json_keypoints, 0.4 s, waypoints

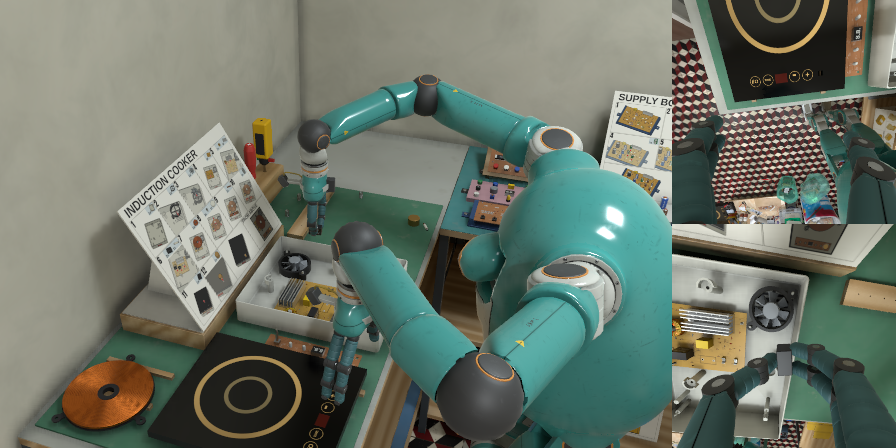R 538 -182 130, 1 -2 -100, 11 -99 2, 11, tips 0 -14 145, 12 14 147, -12 14 147. L 346 289 199, 0 -1 -100, -26 -96 1, 126, tips 0 75 145, 12 -74 147, -12 -74 147. Base. Camera 205 1040 976, 19 -81 -55, -97 -23 1
{"right": {"points": [536.8, -179.5, 250.4, 536.8, -166.6, 130.1, 540.0, -197.0, 130.7], "thumb": [0.0, -13.6, 145.2], "index": [11.5, 14.2, 146.5], "middle": [-11.5, 14.1, 146.5]}, "left": {"points": [346.3, 289.9, 318.8, 326.8, 218.6, 199.3, 365.3, 359.5, 198.2], "thumb": [0.0, 75.1, 145.4], "index": [11.5, -74.1, 146.5], "middle": [-11.5, -74.1, 146.5]}, "base": [0.0, 0.0, 0.000]}

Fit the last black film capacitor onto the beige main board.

{"right": {"points": [506.2, -106.1, 250.7, 501.9, -99.9, 130.5, 515.9, -114.1, 130.9], "thumb": [0.0, 2.0, 138.1], "index": [11.5, 1.8, 142.0], "middle": [-11.5, 1.6, 142.1]}, "left": {"points": [346.4, 290.0, 317.8, 326.7, 218.7, 198.4, 365.2, 359.6, 197.2]}, "base": [-0.1, -0.1, 0.000]}
